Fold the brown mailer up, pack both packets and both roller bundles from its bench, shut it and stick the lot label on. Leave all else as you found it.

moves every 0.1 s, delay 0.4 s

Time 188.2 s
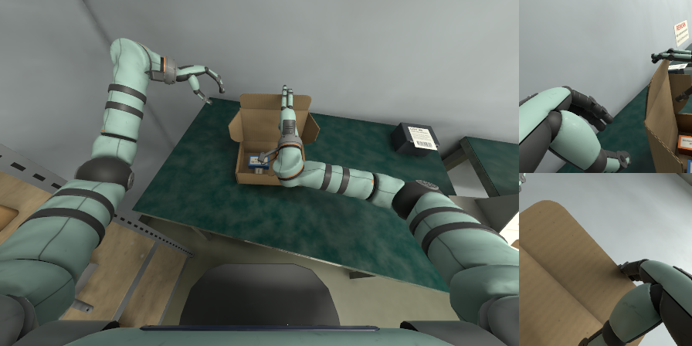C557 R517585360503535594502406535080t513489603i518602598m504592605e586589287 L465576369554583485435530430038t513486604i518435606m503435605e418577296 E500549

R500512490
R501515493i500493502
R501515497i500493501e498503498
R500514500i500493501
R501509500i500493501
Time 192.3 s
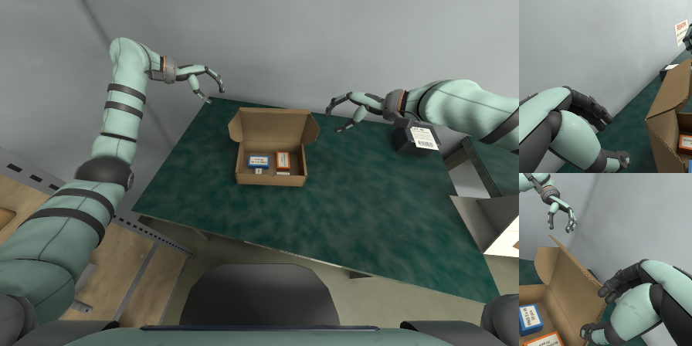C557 R550576341447585500449468579037t513515605i517564606m504565606e626546263 L465576369554583485435530430038t513486604i518435606m503435605e417577295 E500549

R496503544
R496501526
R498499507
hold
R500498498
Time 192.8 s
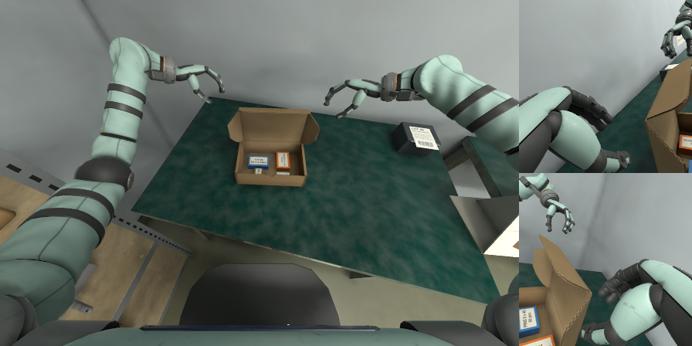C557 R552577357444582490442470576037t513515605i517564606m504565606e616553277 L465576369554583485435529430038t513486604i518435606m503435605e417577294 E500549

hold
Re496506503
Re495514502
Re493518503
R497502498e493518502 L503501497
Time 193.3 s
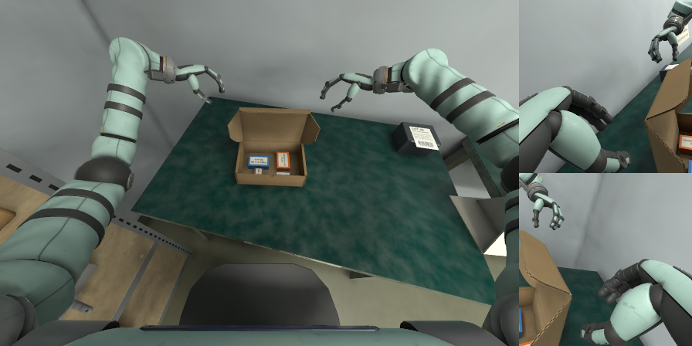C557 R551578364444582490443470576037t513515605i517564606m504565606e611555282 L465575368554583485435530430038t513486604i518435606m503435605e417577294 E500549

R490510496e493515502 L510509496
R485517495 L517517495500499500500
R484518496 L519519494
R484516496 L519519494
R484510495501500500500 L518516494
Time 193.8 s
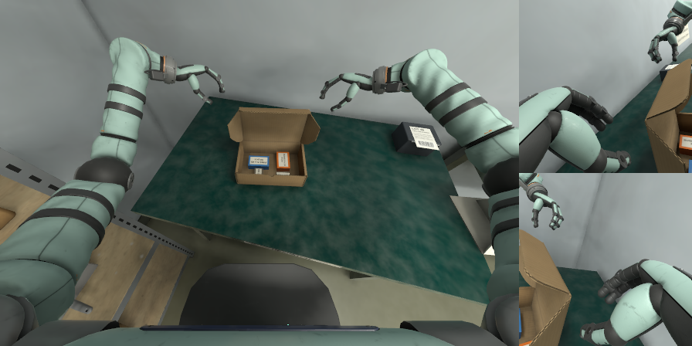C557 R551579364444583490443470576037t513515605i517564606m504565606e610561282 L465576368554583485435530430038t513486604i518435606m503435605e417577294 E500549

R485504494 L517511493501500499500e513512496
R485500494502500500500 L515505493
R486499494 L515500493502500500500
R486499493502500500500 L514499492502500500500
R488500491505500500500 L512500491503500500500
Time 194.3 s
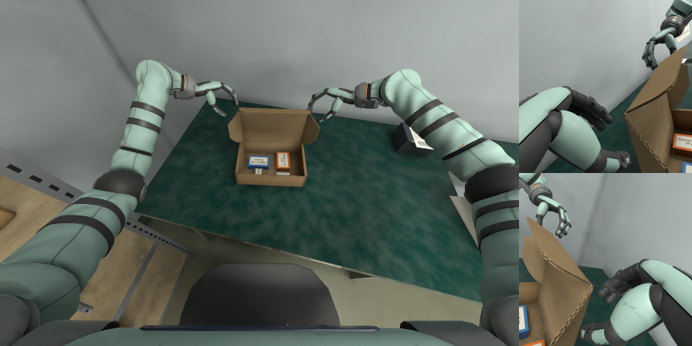C557 R542588363444583491443470576037t513515605i517564606m504565606e608567282 L475586366554583485435529429038t513486604i518435606m503435605e422585291 E500549

R492503487510500500500 L509501488507500499500
R495505482514500499500t501501499 L506503484511500499500t500498501
R497507479516500499500 L502505481515500499500t500497501
R497508480518500499500i501500499 L500508479518500499500
R497510481518500499500t501501500 L499510479519500499500t501496500
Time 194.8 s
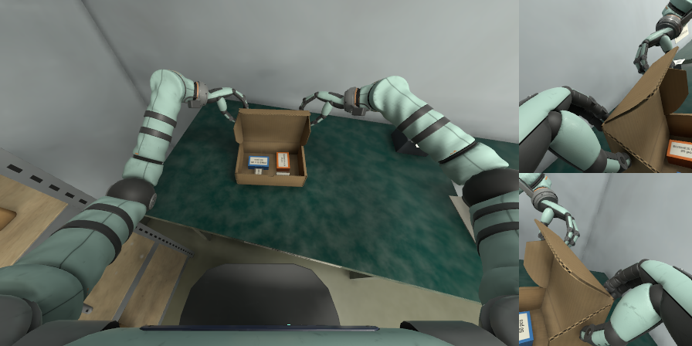C557 R535589360444583495443466575039t512513605i517564606m504565606e608569281 L483588363554583488436532431040t512488604i518435606m503435605e425590289 E500549

R498511481517500500500i501499499 L499511480518500499500t501496500
R498512482517499500500 L499512482518500499500e509526469
R498513484517499499500t501502500i500497500 L499513483519500499500e508524468
R498514485517500499500 L499515484519500499500e499519469
R498515486518500499500t501503500i500498500m500498499 L499515485518501499500t501498499e495515470
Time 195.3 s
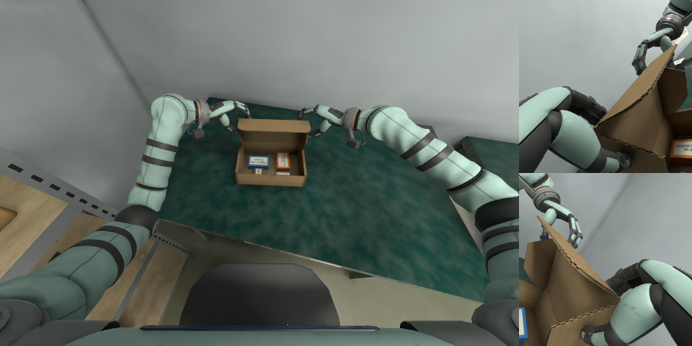C557 R534593351446582520442446562039t512513604i518566605m504565606e614576270 L485592354555582512436551443039t512487605i518435606m503435605e425604277 E500549

R498516487518500499500t500508499i500495500m500497499 L499516486518501498500e494512471
R501510491514500499500t501513499i500492500m500495499 L499514489516500498500e497510476
R505493499t500511499 L499508494509500500500
R508481505499501500500t500507499i500494499
R506479505495504499500t500496500i500502500m500503500
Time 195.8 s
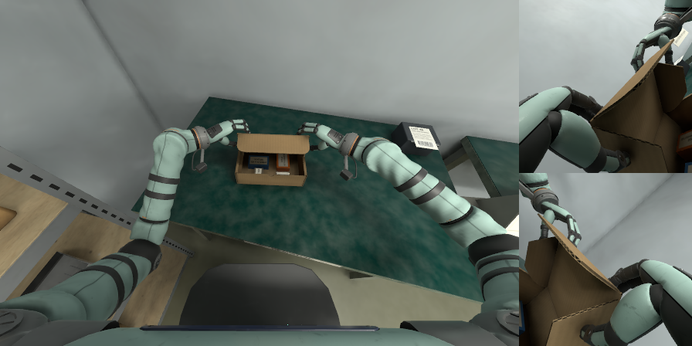C557 R534599343446571545441430541039t513514604i518566605m504564605e614590257 L484599346556573540437569464038t512485605i518435606m503435605e426615260 E500549

R502483501492506498500t500492501i500505501m500505501e515472511 Lt501500500i500503499
R497487496490509497500t500492501i500505501e503492506 Lt501501501
R494490495489512497500e489513503 Li500504499
R495492497489514497500t500499500
R495492497488514497500 Lt502500500i501504500
